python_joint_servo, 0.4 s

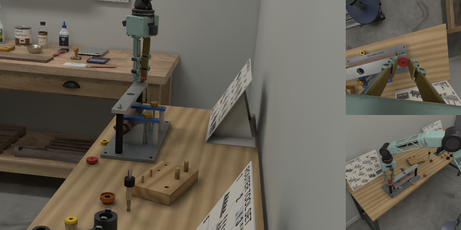R joints -7 32 84 0 64 -127, 852 105 1061, 0 0 -100, 71 70 0, 38. Torso joints 13. Camera 386 -1909 1558, 28 91 -30, 96 -27 6
arm.servo_j([-0.128, 0.566, 1.461, 0.000, 1.115, -2.220])
arm.gripper.move(0.038)
torso.move(0.013)

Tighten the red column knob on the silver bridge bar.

arm.servo_j([-0.128, 0.566, 1.460, 0.000, 1.115, -1.576])
arm.gripper.move(0.029)
